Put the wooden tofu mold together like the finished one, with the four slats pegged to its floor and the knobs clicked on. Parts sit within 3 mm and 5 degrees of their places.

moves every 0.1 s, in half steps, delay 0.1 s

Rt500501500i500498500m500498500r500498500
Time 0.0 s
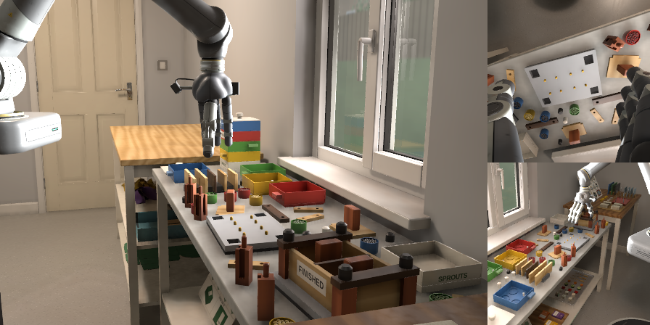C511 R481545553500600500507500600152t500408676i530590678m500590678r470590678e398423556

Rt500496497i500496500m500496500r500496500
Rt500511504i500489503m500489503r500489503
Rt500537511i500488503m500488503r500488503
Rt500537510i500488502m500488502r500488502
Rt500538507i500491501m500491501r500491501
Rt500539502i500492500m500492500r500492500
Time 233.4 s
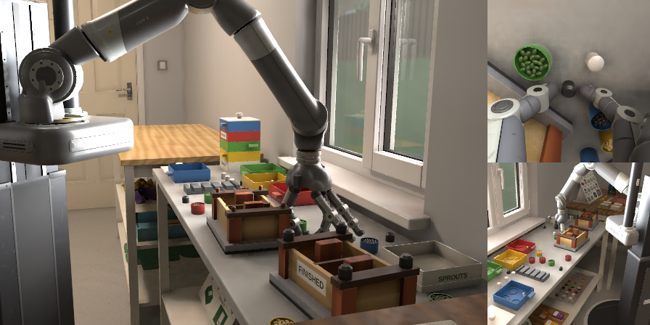C511 R540599543501600500582499443030t500472676i530625657m500526678r470625657e475455542

Rt500504500m500495500
Rt500504500m500495500
Rt500504500m500495500
Rt500505500m500494500
Rt500505498i500498502m500490496r500498501
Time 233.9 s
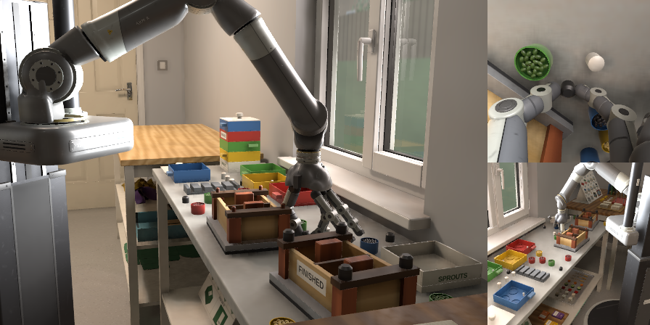C511 R540599543501600500582499443019t500477676i530625657m500519679r470625657e475455542

Rt500512495i500494505m500480491r500495504
Rt500518492i500493506m500471485r500493506
Ri500492506m500473487r500492506
Rt500518493i500492506m500473487r500492506
Ri500492506r500492506
Ri500492505r500492505
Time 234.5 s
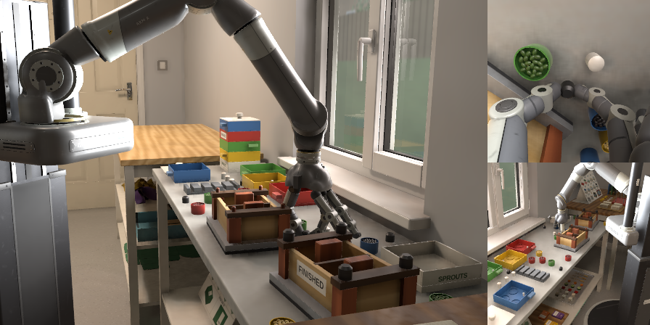C511 R540599543501600500582499443015t500478675i530615665m500516677r470615665e475455542

Ri500492505r500492505
R500492500i500492505r500492505
R500474500i500492505r500492505
R498448498i500493504r500492505
R492424494
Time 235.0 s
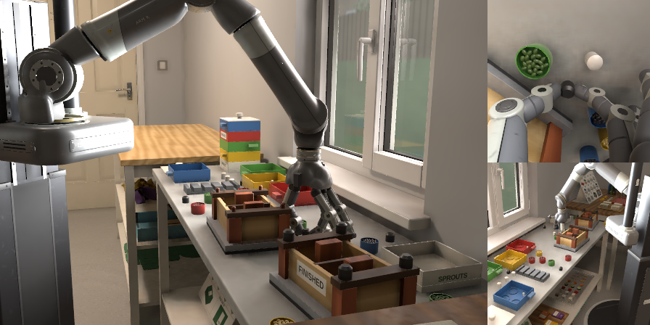C511 R540597543501600500582499443015t500478675i530603673m500516677r470603672e474453542

R484410486500514500500
R468412474500544502500i500498501r500499500
R454418466498566502500
R444420460498578502500
R446438460500572502500i500499500r500498500
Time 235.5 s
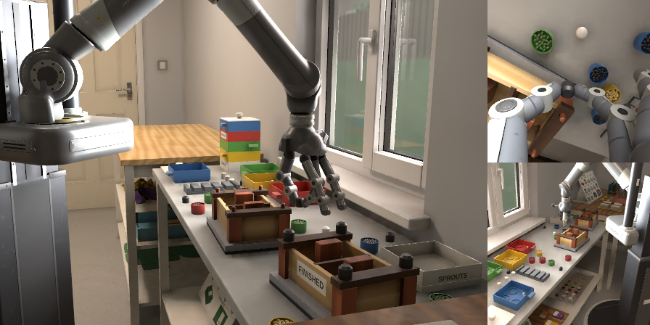C511 R534574538501600499563498422015t500478675i530598675m500516677r470597676e462437543

R458472468500556502500
R474506480500536502500i500498500r500498501
R488524492
R496526496498502502500
hold
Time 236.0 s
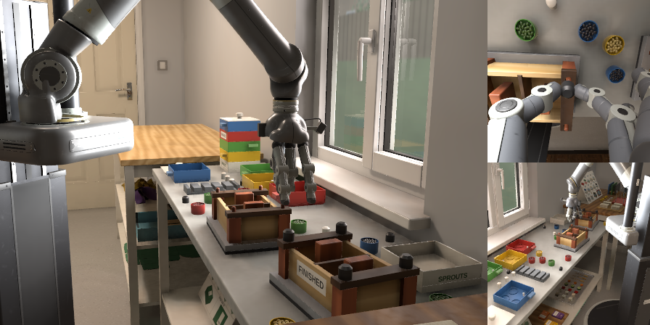C511 R524569531500600499523499403015t500478675i530595676m500516677r470595676e454430544

hold
hold
R500500500
R500502500
R500504500
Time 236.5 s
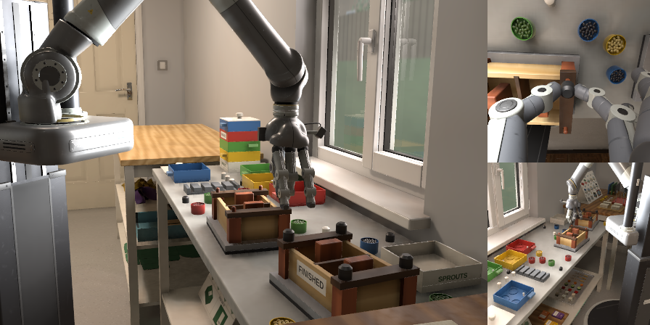C511 R524570531499600498524498403015t500478675i530595676m500516677r470595676e455431544

R500506498
R500508498
R500508500
R500510500
R500510500
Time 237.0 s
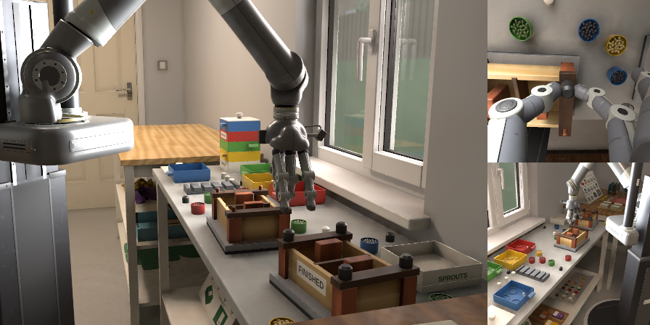C511 R524572530499600498524498403015t500478675i530595676m500516677r470595676e456432544

R500508500
R500508500
R500508500
R500506500
hold
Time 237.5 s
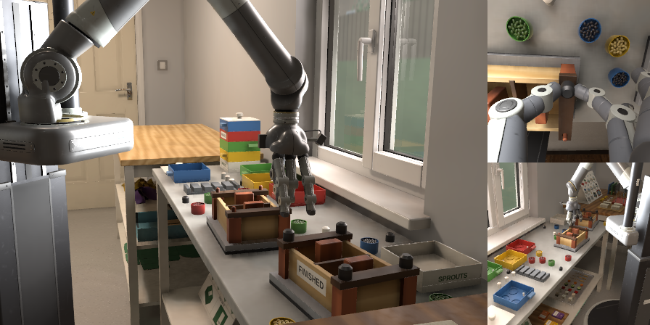C511 R524575530499600498524498403015t500478675i530595676m500516677r470595676e458434544

hold
Rt500515495i500499501m500478491
Rt500506498i500499500m500491497
Rt500499500i500500499m500501500
R500502500t500498500i500501500m500502500
Rt500497500i500501500m500502500
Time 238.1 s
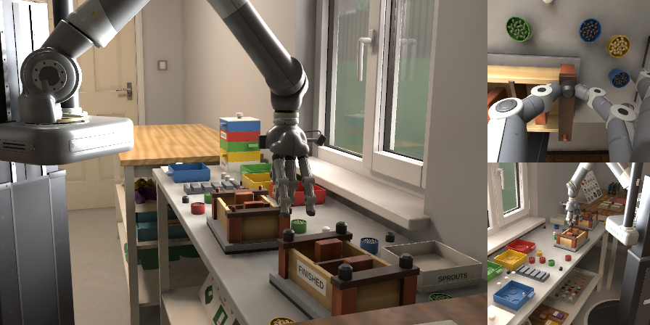C511 R524575531499600498524498403016t500477675i530594676m500517678r470595676e458434544

Rt500496500m500503500
Rt500494500i500513493m500507499r500513493
Rt500497500i500517491m500506500r500517491
Ri500516490r500520487
Ri500515489r500515489
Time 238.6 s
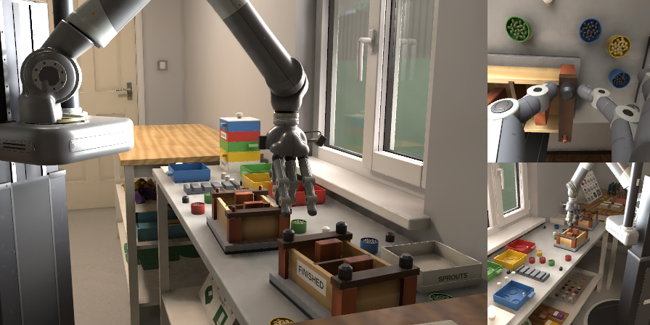C511 R524575531499600498524498403030t500471675i530606670m500524678r470605671e458434544

R498498500i500513490r500512490
R498490500i500509494r500508493
R498480500502500498500i500505496r500505496
R498474502r500503498
R500474500
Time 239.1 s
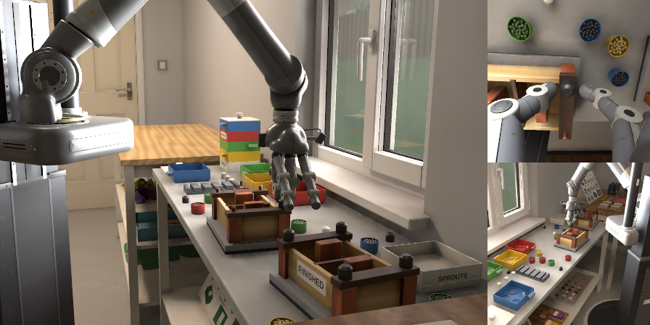C511 R524573531500600499524499403031t500471675i530623658m500526678r470623658e457432544

R500484500i500501499
hold
R500500500
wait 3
Rt500504500m500495500
hold
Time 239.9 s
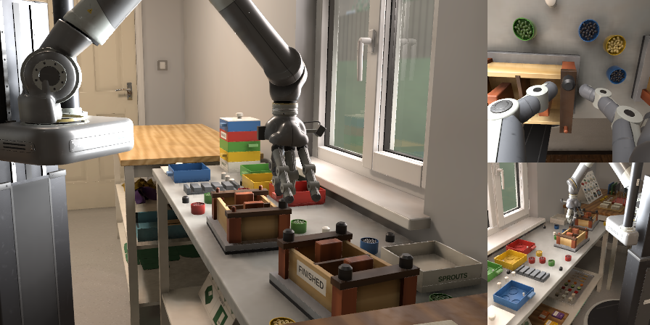C511 R524570531500600499524499403031t500471675i530625657m500526678r470625657e455431544

Rm500495500
Rt500504501m500495500
Rm500495500
Rt500504500m500495500
Rt500505500m500495500
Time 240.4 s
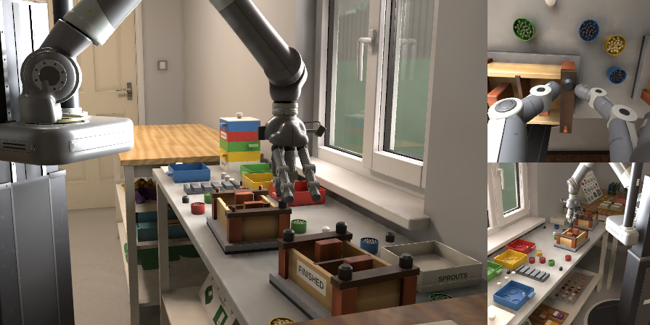C511 R524570531500600499524499403018t500476676i530625657m500518678r470625657e455431544

Rt500505500m500495500
Rt500505500m500495500
Rt500505500m500495500
Rt500505500m500495500
Rt500505500m500495500
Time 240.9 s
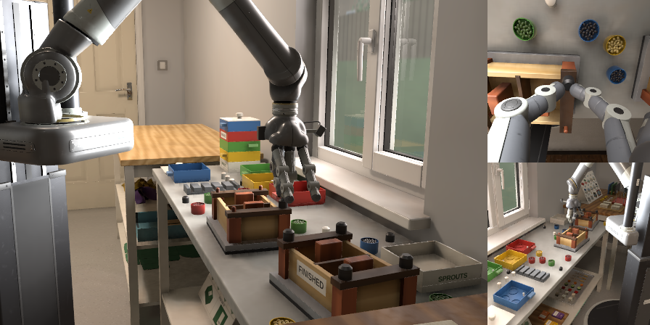C511 R524570531500600499524499403005t500483676i530625657m500511678r470625657e455431544

R500502500t500505500m500497500
R500506500t500505500m500499500
R500512500t500505498i500498502m500492496r500498502
R500514500i500496503r500496503
R498520502i500495504
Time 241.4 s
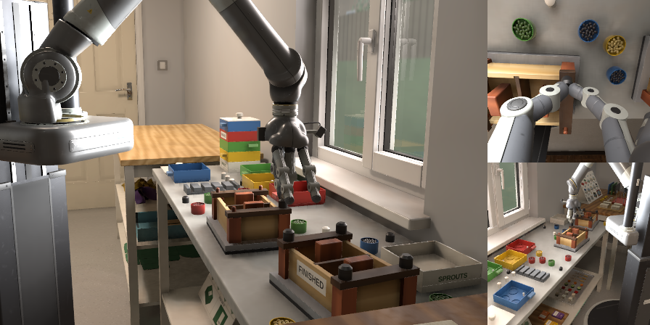C511 R524570531500600499524499403000t500488676i530624657m500509679r470625657e455431544

R498526504t500503498i500496503r500497502
R498532504i500498502r500498502
R498536504
R496540504
hold
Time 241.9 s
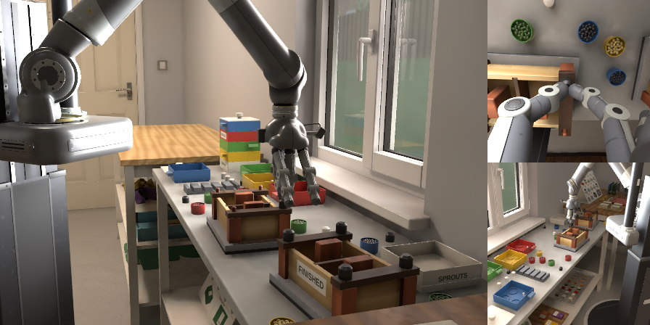C511 R524571530501600499524499403000t500488675i530619661m500509677r470620661e456432544

R496536504
R498526504
R496522504
hold
hold
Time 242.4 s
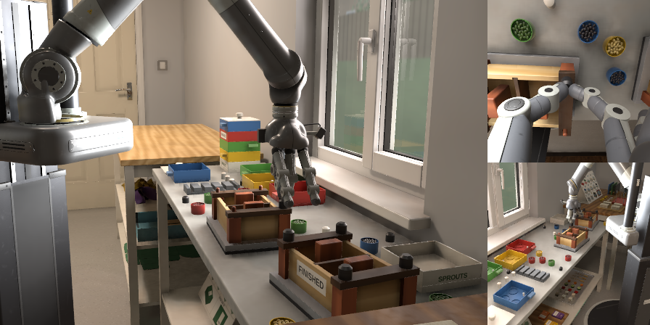C511 R524571530501600499524499403000t500488675i530619662m500509677r470619662e456432544

R498500504i500499501
R496478506t500499500i500501500m500496499r500501499
R484450522500502500500t500491501i500503497m500508500r500503497
R468436542500506500500t500485501i500505495m500518501r500505495
R450462570500512500500t500486501m500518501r500505496
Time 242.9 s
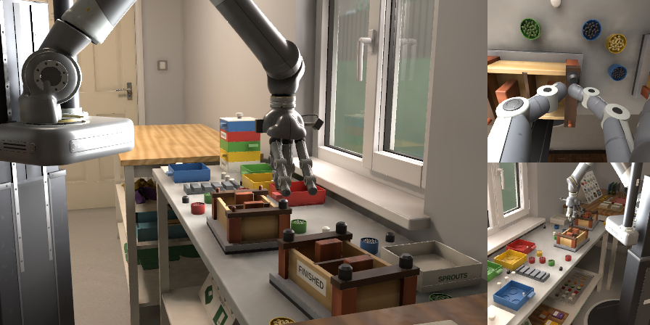C511 R522564534501600499523499403004t500484675i530619662m500511677r470620660e451428544

R440500590500516500500
R431520600500516502500t500495500
R429520600500516502500
R431520598500516500500
R431520600500516500500
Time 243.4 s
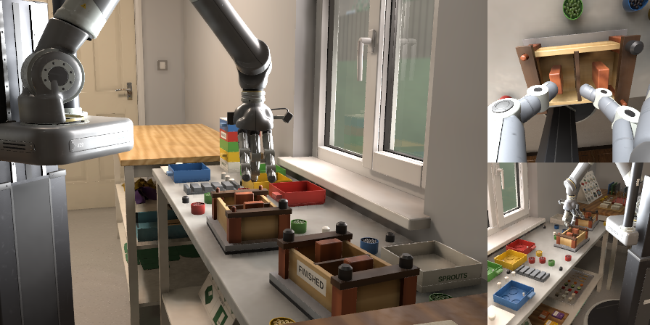C511 R506564556500600499510499400031t500472676i530619662m500526678r470625657e439422554

R431518600500516500500
R431518598500516500500
R431520598502516502500
R431520598502516502500
R431520600502516500500
